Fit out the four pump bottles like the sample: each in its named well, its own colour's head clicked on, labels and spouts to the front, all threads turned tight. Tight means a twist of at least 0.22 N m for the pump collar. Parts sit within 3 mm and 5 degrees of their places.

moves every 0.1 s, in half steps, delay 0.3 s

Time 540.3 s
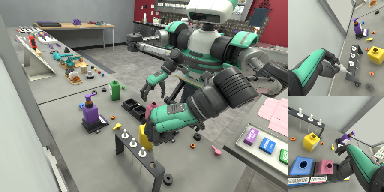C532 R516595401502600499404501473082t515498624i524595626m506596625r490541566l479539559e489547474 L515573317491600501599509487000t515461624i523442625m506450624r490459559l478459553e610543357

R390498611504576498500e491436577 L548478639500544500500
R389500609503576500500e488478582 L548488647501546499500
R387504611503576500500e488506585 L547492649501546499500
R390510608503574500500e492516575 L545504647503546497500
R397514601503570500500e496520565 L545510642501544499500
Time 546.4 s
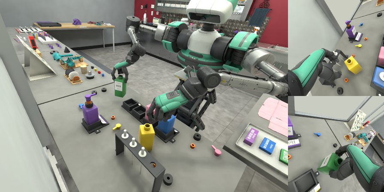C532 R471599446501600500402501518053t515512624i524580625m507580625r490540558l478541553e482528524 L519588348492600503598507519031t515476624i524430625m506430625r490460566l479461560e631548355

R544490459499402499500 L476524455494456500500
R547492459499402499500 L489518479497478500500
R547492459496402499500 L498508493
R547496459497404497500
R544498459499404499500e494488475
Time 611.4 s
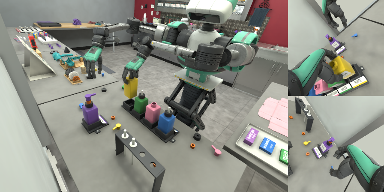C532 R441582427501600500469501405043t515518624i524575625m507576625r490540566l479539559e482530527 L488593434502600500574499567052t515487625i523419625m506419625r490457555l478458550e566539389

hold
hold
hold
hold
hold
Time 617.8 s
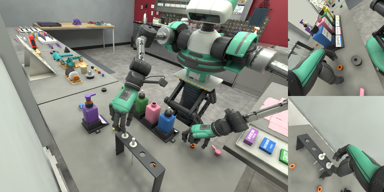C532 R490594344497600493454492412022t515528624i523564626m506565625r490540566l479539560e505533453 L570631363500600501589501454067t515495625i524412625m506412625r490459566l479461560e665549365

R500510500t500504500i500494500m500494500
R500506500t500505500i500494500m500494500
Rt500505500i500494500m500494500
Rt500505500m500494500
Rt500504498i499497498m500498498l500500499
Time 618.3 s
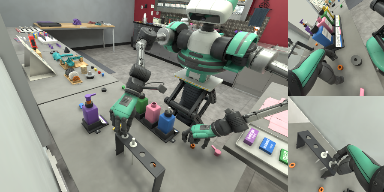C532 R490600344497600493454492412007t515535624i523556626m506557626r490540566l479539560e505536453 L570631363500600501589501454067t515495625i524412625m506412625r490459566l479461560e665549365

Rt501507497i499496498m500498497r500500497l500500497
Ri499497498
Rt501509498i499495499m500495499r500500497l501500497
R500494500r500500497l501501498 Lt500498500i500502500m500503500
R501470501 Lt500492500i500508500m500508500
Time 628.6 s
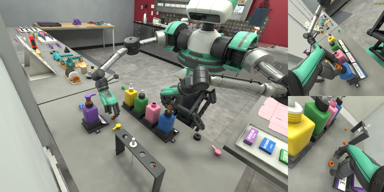C532 R466631405500600500568500427043t515518624i524576625m507576626r490540566l478539560e484556491 L537595382502600506568503426011t514469625i524442626m506442625r490457556l478458551e633550356

L500512500
L500512500e501498499
L501512501e501496499
hold
L500502500
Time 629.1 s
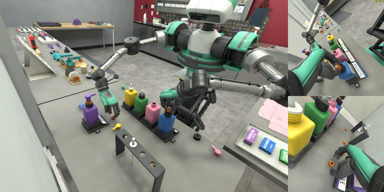C532 R466631405500600500568500427043t515518624i524576625m507576626r490540566l478539560e484556491 L536598382502600506567503426011t514469625i524442626m506442625r490457556l478458551e633551356

hold
Lt504487496i498511496
Rt500501500i500499500m500499500 Li498510497m500503499
R500504500t500506500i500495500m500494500 Lt502494498i499505498m500502499
R503510500 Lt499500500i499500500m500499500
R504518498t500505500i500495500m500494500 Lt500501500i499499500
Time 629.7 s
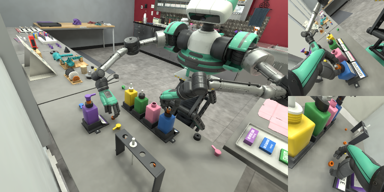C532 R466631405500600500568500427043t515518624i524576625m507576626r490540566l478539560e483556491 L536599382502600506568503426011t514469625i525443626m506442625r490457556l478458551e633550356

R503522500501500501500t500504500i500495500m500494500 Lt500501500i499498500m500498500
R501520499t500504500i500495500m500494500 L500498500t500502500i500498500m500497500
R501514499t500504500i500495500m500494500 L500496500t500503500i500496500m500496500
R500510500t500504500i500495500m500494500 L500488500t501507500i500488499m500490500r500500503l500501501
R499506501t500504500i500495500m500494500 L500480500t501507500i500488499m500491500r500502506l501502505
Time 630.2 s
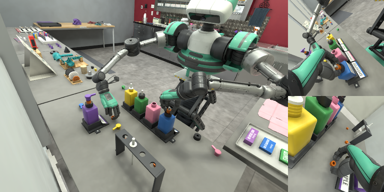C532 R466635405499600501568501427027t515525624i524568625m507567626r490540566l478539560e484558490 L537599382502600506567503426015t514471625i524441626m506440625r490457556l478458551e633550356

Rt500504500i500495500m500494500 L500472500t501504499i500492499r500501504l500501504
Rt500499500i500495500m500499499 L501470501t500501500i500498500r500502505l500501503
Ri500495500 L501474501r500501504l501502503
Ri500494500 L500480500r500502503
R500500500t500505499i499499499m500497499 L500488500r500500502l501501502
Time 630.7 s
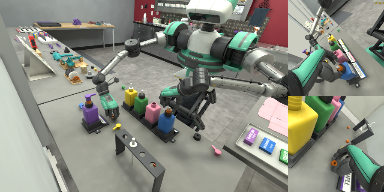C532 R466636405499600501568501427016t515529625i524561626m507559626r490540566l478539560e485559489 L536595381502600506568503426034t515478624i524428625m506430625r490458561l478460555e633549356

Rt501511498i499498499m499496499r500500499l500500498 Lr500500502l500500501
Rt501510498i499499499r500500497l501500497
Rt501509498i499497499m500496499 Ll500499501
Ri499496498r500500497l501501497
Rr500500497 Ll500499501
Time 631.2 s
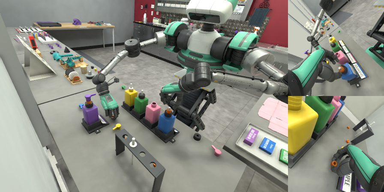C532 R466637405499600501568501427014t515529625i524558626m506559625r490540565l478539559e485559489 L537591382502600506568503426034t515478625i524429626m506429625r490460565l479462558e633548355

R500494500l500500498 L494498495500498500500t500497499i500501499
R501470501r500500497l500500498e493480507 L478496474499490501500t500498500i500502500m501501501
R507440501e486462520 L457492449499478501500i500501500m501501500
R523408505m499495498r500501497l500501498e479448540 L434490418499464504500m500501500
R541390514501500499500e478442553 L415490395497454506500
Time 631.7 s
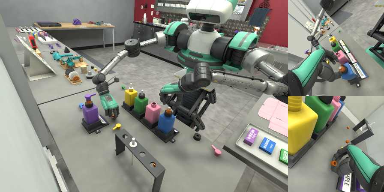C532 R466636405499600501568501427014t515530625i524558625m507559626r490540561l479540555e485559489 L536591381502600506568503427033t515477625i524429625m506429625r490460566l478461559e633548355

R560384518t500510497l500501498e483440561 L405490380497448506500
R576388522t500511497i499495499m500494497r500501499e489444558 L402492380497446506500
R590398527t500512497r500501499e495452558 L406502384497448506500
R597406528r500501499e499458554 L415508395496454507500
R600420528r500501499e501460545 L438514423496466507500
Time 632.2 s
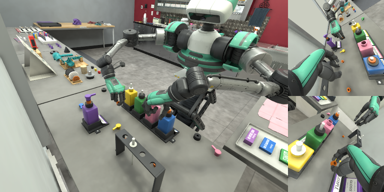C532 R474613407499600501568501427014t515530624i524558625m506558625r490541558l478541552e480546500 L518589358497600505588505453031t515476625i524430625m506430625r490460566l478461559e621547356

R597440528 L463522454496480504500
R573468522 L485516481
R546492513 L496504493499498501500
R521502506
R507502501t500508498i499496499m500495498
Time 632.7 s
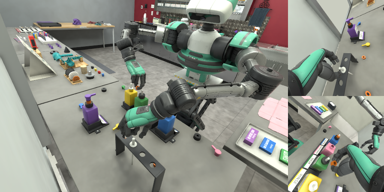C532 R501589415499600500568501427013t515530624i524558626m506558625r490543556l478542551e480535513 L498593335493600502599508486031t515476625i524430625m506430625r490460566l478461559e603547360

hold
R500500500
hold
hold
R500500500
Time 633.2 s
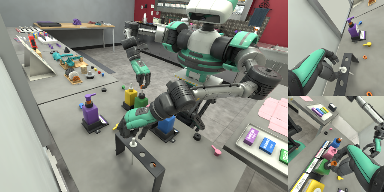C532 R505589416500600501568501427014t515530625i523558626m507558625r490543556l478542551e480534515 L498593335492600502599508487031t515476625i524430625m506430625r490460566l478461559e603547360

R501504499
R503508497497500500500
R504510498
R503510500
R500512500
R500512500
R500512500
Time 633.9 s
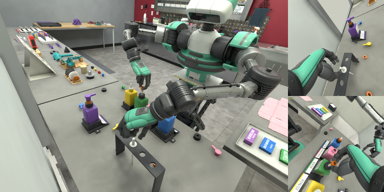C532 R505590416500600500568500427014t515530625i523558626m507558625r490543556l478542551e480535515 L498593335492600502599508487031t515476625i524430625m506430625r490460566l478461559e603547360

R500510500
R500510500
R500510500
R500512500
R500512500
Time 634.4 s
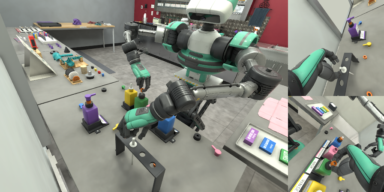C532 R505594415500600500568500427014t515530625i523558626m507558625r490543556l478542551e479536515 L498593335492600502599508487031t515476625i524430625m506430625r490460566l478461559e603547360

R501512501
R501510501
R500510500
R500510500
hold
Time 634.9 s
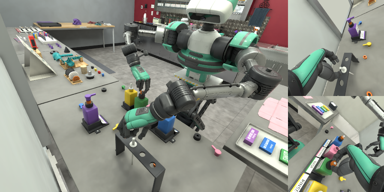C532 R505597415500600499568500427014t515530625i523558626m507558625r490543556l478542551e479538514 L498593335492600502599508487031t515476625i524430625m506430625r490460566l478461559e603547360

hold
Rt500508498i500497499 L501508501t500497500i500502500m500502500
Rt500503499i500499499m500498499 L501518501t500494500i500505500m500505500
Rt500499500i500501500m500501500 L500526500t500494500i500505500
Rt500499500 L500526500t500494500i500505500m500505500
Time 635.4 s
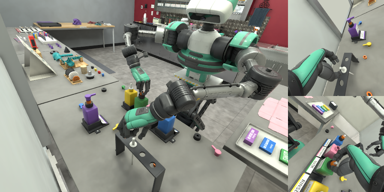C532 R505599415500600499568500427014t515529625i523558626m507558625r490543556l478542551e479538514 L498593335492600502599508487031t515476625i524430625m506430625r490460566l478461559e603547360

R499498501t500499500i500502500m500502500 L500522500t500494500i500505500m500505500
R499494501t500498500i500503500m500502500 L500516500t500495500i500505500m500505500
R500484500t500496500i500505500m500505500r500500501 L501512501t500494500i500505500m500505500
R501476499t500492500i500511500m500510500r500499504l500499504 L501506501t500494500i500506500m500505500
R501472501t500495500m500509500l500499503e500484506 Lt500494500i500506500m500505500
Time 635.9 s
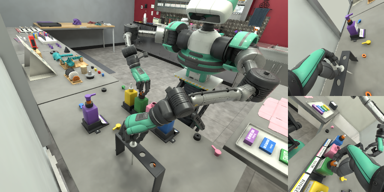C532 R505599415500600500568500427017t515528625i524559626m507560625r490543556l478542551e479538514 L498599335492600502599508487017t515469625i524436625m506436625r490460566l478461559e603550360

R501470501t500499500i500506500r500498506l501497504 Li500506500m500505500
R500476500r500499505l501498503 Lt500499499i499501499m500505500
R500482500r500499505l501499503 Lt500495498i499503499m500501499
R500492500r500500502 Lt501490496i499504498m500501498r500500498l501500499
Rr500500502l500500502 Lt501490498r500500497l501500497
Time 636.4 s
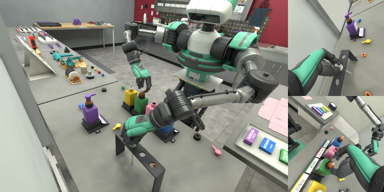C532 R505593416500600499568500427035t515521625i524571626m507570625r490541561l478540555e479536515 L499601335492600502599508487002t515462626i525444626m506445626r490460566l478461559e603551360

Lt501493498
L500500500r500500497l500500498
R497498503500502500500t500498500i500502500m500502500 L500494500l500499498
R479486519500506500500t500492500i500508500m500508500 L500468500r500499498e504480498
R459476541500512500500t500488500i500512500m500512500 L500432500e504464496
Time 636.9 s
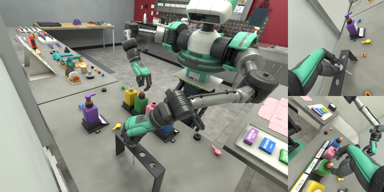C532 R505591415500600499568500427034t515522625i524571626m507571625r490540566l479539558e480535515 L498601335492600502599508487001t514460625i525444626m506445625r490460564l479461557e603551360

R427478571500522500500 L500390503e501450496
R400490598500530500500 L502366504e496444499
R384500608500532500500 L500370508500502500500e494446503
R383512610501532499500 L505396521500508500500e496456502
R383526607501534499500 L519428556500526500500
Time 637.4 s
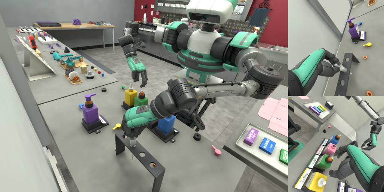C532 R496587424500600500561500421055t515512625i524582626m507582625r490540566l479539559e481535525 L498588334492600502599508487001t514460625i525444626m506445625r490459561l479460555e603545359

R383536607501534499500 L534452595500546497500
R387546605503532500500 L543470626500560497500
R390558602501532501500 L548480639501566499500t502493498i498505498m500502499r500500499l500500499e522506494
R397576595501530501500 L548490644501568499500t502492498i498506498m500503499r500499498e513504495
R405592586501526501500 L547496646501570499500
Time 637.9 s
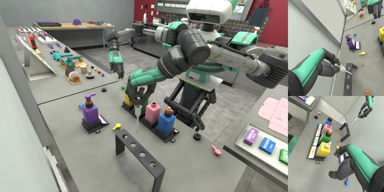C532 R468591450501600499537499407058t515510625i524583626m507583625r490540566l479539559e491539549 L501564343492600502596508474001t514460625i525444626m506445625r490459561l479460555e605535359

R424612569501522501500 L548508641501568499500r500499498l500499499
R443618548501516501500 L543512632503562500500
R468600528501510501500 L534520598504546498500e485516505
R488570510 L522524562504530498500e492512503
R499534499 L511518529503516500500
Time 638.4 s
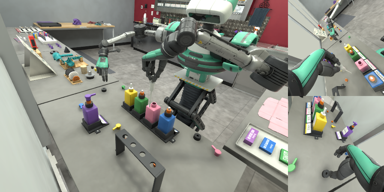C532 R440614477501600500509500400058t515510625i524583626m507583625r490540566l479539559e494542553 L515560384495600506560507420000t515460625i524444626m506445625r490458559l478459554e608538358

hold
R501500499
hold
hold
L501504499501500499500
